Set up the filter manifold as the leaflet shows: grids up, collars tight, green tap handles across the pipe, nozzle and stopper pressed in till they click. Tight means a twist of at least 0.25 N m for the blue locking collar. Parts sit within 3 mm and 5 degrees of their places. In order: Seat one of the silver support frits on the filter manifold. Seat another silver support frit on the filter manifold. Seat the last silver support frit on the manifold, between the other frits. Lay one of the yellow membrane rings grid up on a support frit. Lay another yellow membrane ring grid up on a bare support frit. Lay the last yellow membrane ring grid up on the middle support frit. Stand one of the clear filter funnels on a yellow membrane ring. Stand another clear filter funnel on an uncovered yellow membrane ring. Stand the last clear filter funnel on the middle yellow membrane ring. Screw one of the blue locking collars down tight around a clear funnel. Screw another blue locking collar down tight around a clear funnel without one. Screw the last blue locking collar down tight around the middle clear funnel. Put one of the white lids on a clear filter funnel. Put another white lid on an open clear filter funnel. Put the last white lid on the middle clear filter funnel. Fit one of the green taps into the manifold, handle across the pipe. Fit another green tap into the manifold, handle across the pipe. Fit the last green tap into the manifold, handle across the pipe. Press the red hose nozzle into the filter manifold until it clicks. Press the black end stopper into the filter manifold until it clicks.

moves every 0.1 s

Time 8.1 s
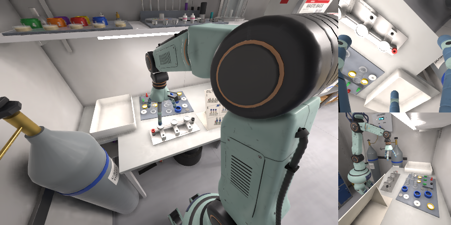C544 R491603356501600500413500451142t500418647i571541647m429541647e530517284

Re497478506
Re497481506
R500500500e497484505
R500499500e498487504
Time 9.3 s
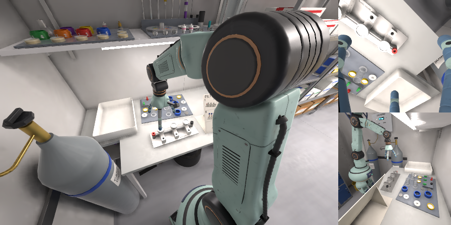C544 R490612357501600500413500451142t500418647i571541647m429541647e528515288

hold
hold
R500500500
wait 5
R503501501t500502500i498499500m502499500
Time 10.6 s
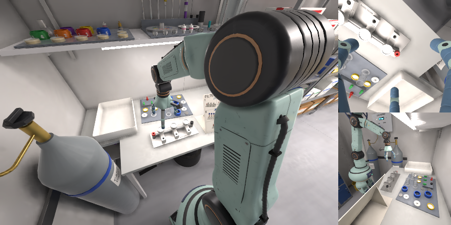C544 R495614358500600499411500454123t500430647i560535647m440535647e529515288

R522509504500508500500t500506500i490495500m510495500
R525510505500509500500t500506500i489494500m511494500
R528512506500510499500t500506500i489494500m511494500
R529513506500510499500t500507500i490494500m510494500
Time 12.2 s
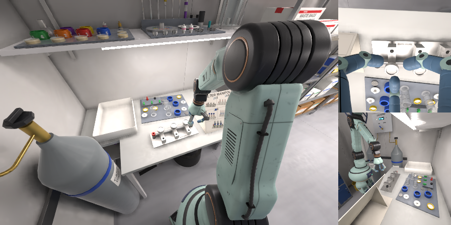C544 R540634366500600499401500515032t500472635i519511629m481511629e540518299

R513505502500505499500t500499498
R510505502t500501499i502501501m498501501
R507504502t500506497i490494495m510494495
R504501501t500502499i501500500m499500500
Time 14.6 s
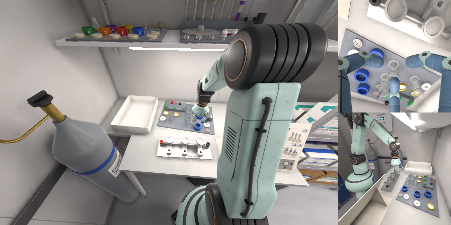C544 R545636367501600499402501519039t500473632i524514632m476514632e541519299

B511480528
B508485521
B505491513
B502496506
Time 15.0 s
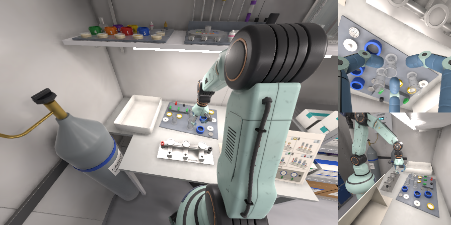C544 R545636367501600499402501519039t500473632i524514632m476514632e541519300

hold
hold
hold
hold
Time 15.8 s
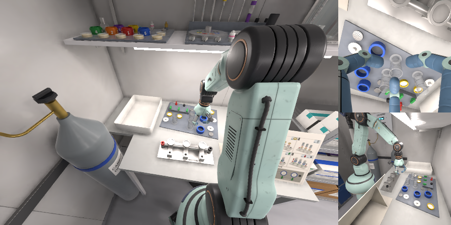C544 R550637368500600499405501531039t500473632i524514632m476514632e542519302

R522516505500528500500
R525520505500533500500
R527523505500537500500
R528524506500539500500
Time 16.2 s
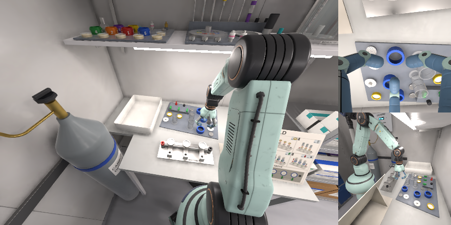C544 R560646370500600499433501574039t500473632i524514632m476514632e547523309

R529525506501542499500
R528525506501542499500
R526523505500542500500
R524521505500541500500
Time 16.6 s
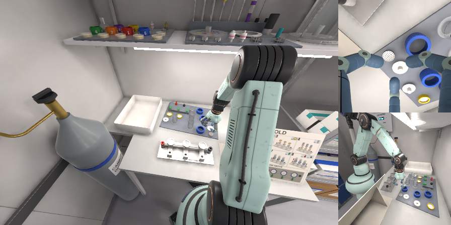C544 R572657373499600499490501599039t500473632i524514632m476514632e554530317

R521519504501538499500
R517518503501535499500
R513515503501530500500
R510513502501524500500
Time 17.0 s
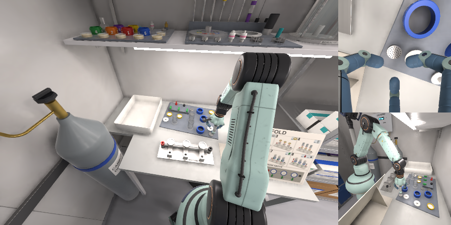C544 R579664375500600500539500592039t500473632i524514632m476514632e559535322

R507510501500514500500
R503508500500506500500
R501504500
hold
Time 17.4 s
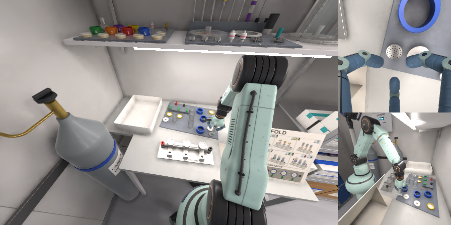C544 R581667375500600500547500588039t500473632i524514632m476514632e560537324

R500500500
hold
R500501500
R499508500500501500500
R498516500500503500500
R498521500500504500500
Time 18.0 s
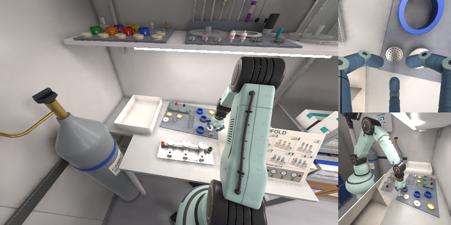C544 R580670375500600500549500587039t500473632i524514632m476514632e561539326

R499523500
R500520499500501500500
R500514499
R500506500
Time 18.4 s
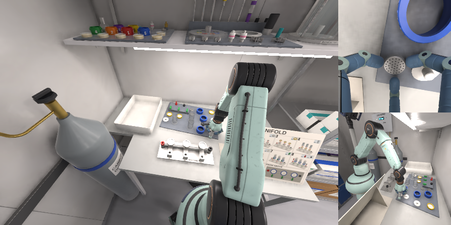C544 R580679374500600500551500586039t500473632i524514632m476514632e562544330

hold
hold
Rt500505500i495497500m505497500
Ri492495500m508495500
Ri496498500m504498500
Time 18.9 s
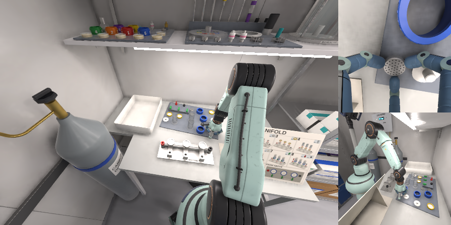C544 R580679374500600500551500586032t500476632i521512633m479512632e562544330

Rt500498500i501500500m504498500
Rt500500499i497499498m502499498
Rt500502498i494496497m505497497
R500499500i494497497
R498491499t500503499
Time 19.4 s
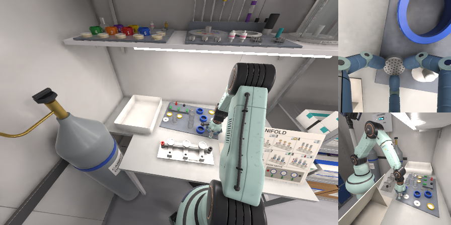C544 R580679374500600500551500586030t500475632i520511632m482510632e562544330

R496482499500498500500i495497498
R487471496500491500500t500504499i494496497m505498498
R475465491500484500500
R462466487500478500500t500504498m506497497
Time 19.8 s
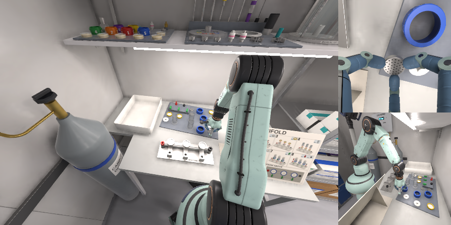C544 R574667372500600500540500592030t500476632i520511633m482510632e557536323

R452472483500475500500t500505498i493495496
R446478481500471500500t500505497i492495495m507496496
R445483480499469500500t500506497m508496496
R443486480499467500500
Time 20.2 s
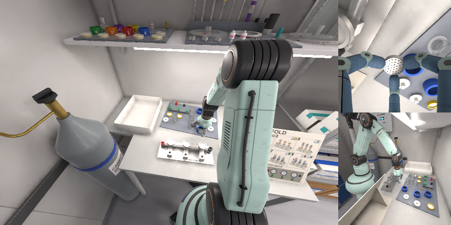C544 R552657364500600501499499600030t500476632i520511632m482510632e545526313

R443487480499466500500
R443487480499467501500
R442488480499468501500
R445490480500470501500
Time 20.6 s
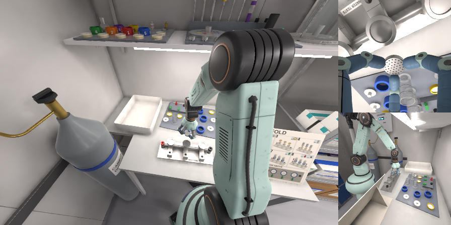C544 R527652356501600500451500587030t500476632i520511632m482510632e534521303

R449491482500472501500
R455493484499476501500
R463497487499481501500
R474502491500488501500
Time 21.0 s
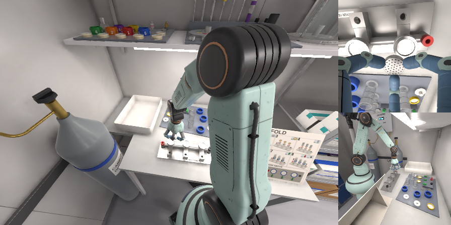C544 R508649348501600500423500564030t500476632i520511632m482510632e527519298

R484505495
R492504498
R498502500
hold
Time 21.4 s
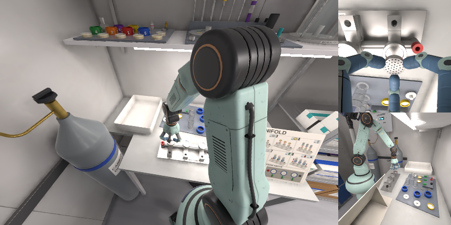C544 R504650347500600501421500561030t500476632i520511632m482510632e525520298

hold
R500506500
R500513500500499499500
R499517500
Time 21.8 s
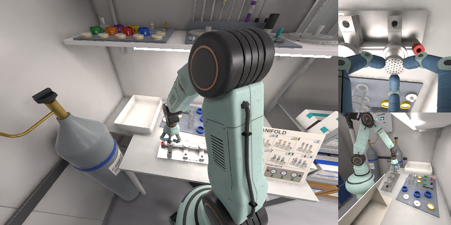C544 R504653347500600500420500560030t500476632i520511632m482510632e524521300

R499517501500500499500
R500514500
R500509500
R500504500
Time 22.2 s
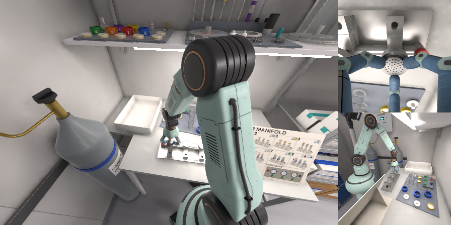C544 R504659347501600500420501560030t500476632i520511633m482510632e522524305

hold
hold
R500500500
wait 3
Rt500504498i495497497m504497497
Rt500501500i499499500m501499500
Rt500498500i502501500m498501500
Rt500496500i504502500m496502500
Rt500494500i505503500m495503500
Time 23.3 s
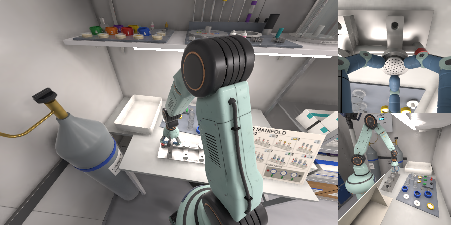C544 R504659347501600500420501560034t500473632i522513632m480511632e522524305

Rt500497500m495503500
hold
hold
R501498502m499501500
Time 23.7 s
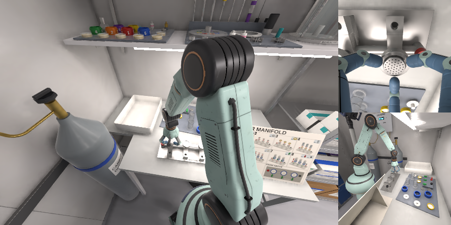C544 R504659347501600500420501560041t500471632i525514633m476514632e522524305

R505492508
R511488517
R519489531500499500500
R525491543
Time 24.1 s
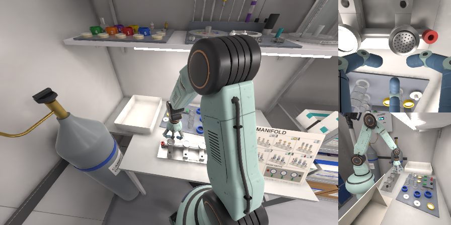C544 R510655358501600500420501560042t500471632i525514633m475514633e525524306

R528493550500498500500
R531495553
R532495553500498500500
R532495554500497500500
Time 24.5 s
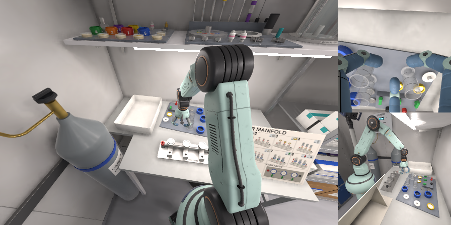C544 R523652380500600499418501557042t500471632i525514633m475514633e531530317

R531495554501497499500
R531496553501497499500
R531495553501497500500
R531495553501497500500
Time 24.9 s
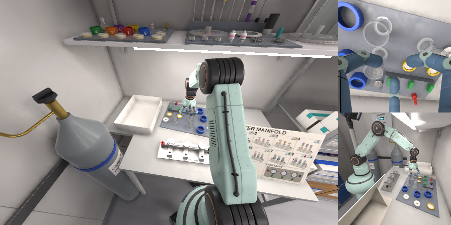C544 R537650404500600499415500553042t500471632i525514633m475514633e537540329

R530496551501497500500
R527497546
R523499540501499500500
R517503531501498500500
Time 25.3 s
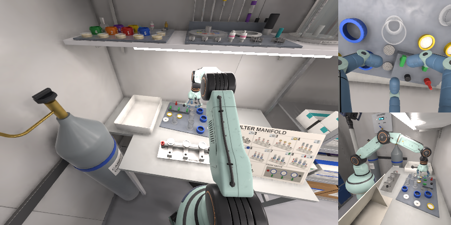C544 R548649423500600499414500551042t500471632i525514633m475514633e544556341

R511507520
R506508511
R502504504
R501501501
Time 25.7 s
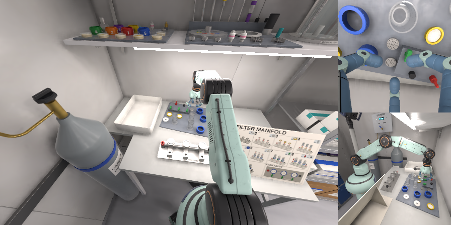C544 R550651427500600500413500550042t500471632i525514633m475514633e546563345

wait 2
Rt500502500i499499500m501499500
Rt500504499i496498498m504498498
Rt500501500i499499500m501500500
Rt500502499i497498498m503498498
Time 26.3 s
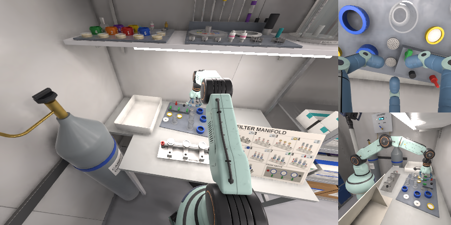C544 R550651427500600500413500550036t500474632i522513632m478513631e546563345

Rt500499500i500500501m500500501
Rt500502499i497498499m503498499
Rt500504499i494497498m505497498
Rt500500501i499500500m500500501
Rt500500501i501501501
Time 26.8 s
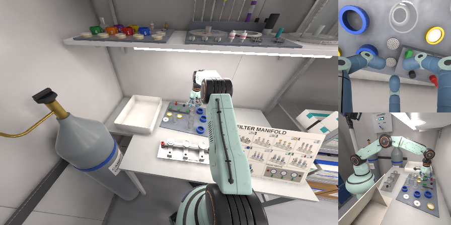C544 R550651427500600500413500550030t500475632i519511631m480511631e546563345

Ri503502502
R501503500500499500500
R503510501500496500500
R504518502500494500500
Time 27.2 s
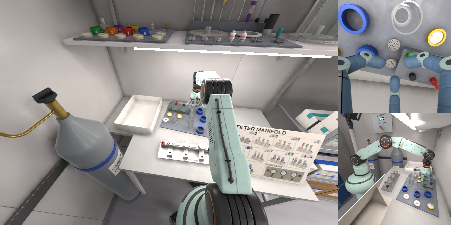C544 R551654427500600500412500547034t500475632i522513632m478512633e546564345

R502522502500493500500
R500523500500494500500
R500523500
R500523500
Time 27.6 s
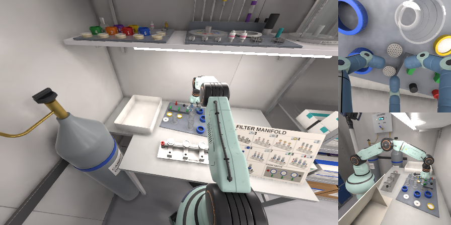C544 R551664428500600500409500541034t500475632i522513632m478513633e546570347

R500523500
R500523500
R500524500
R500522500
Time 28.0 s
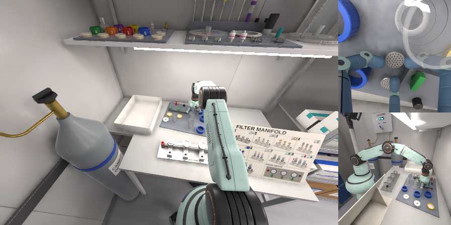C544 R551674428500600500409500541034t500475632i522513632m478513633e546575349

R500519500
R500513500
R500507500
hold
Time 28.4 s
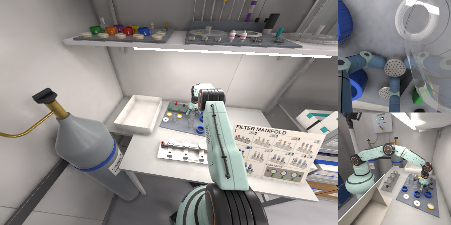C544 R551679428500600500409500541034t500475632i522513632m478513633e546579350

hold
Rt500504500i497498500
Rt500506500i496497500
hold
Rt500500499i498499499m503498499
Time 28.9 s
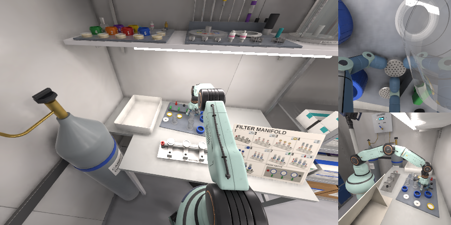C544 R551679428500600500409500541031t500478633i520512633m478513633e546578350

R500500500t500502498i496497497m506496497
R500492500m506497497
R500481500i495497497
R500466499500501500500t500503499
